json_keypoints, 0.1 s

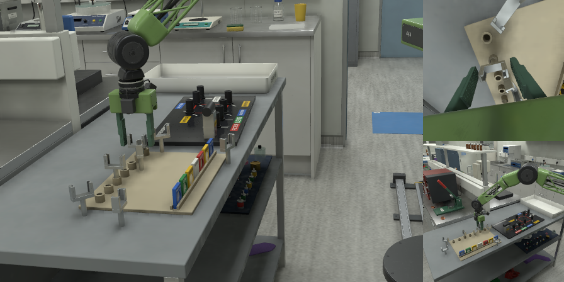R 1064 287 57, 0 0 -100, -94 35 0, 64. Base. Camera 1026 1771 546, -10 -94 -32, -99 12 -6
{"arm": {"points": [1064.0, 287.3, 176.9, 1102.9, 272.5, 56.7, 1024.4, 302.1, 57.0]}, "base": [0.0, 0.0, 0.000]}

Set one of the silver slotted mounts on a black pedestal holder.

{"arm": {"points": [1063.9, 287.3, 177.9, 1091.2, 276.9, 57.8, 1036.1, 297.7, 58.0]}, "base": [0.0, 0.1, 0.000]}
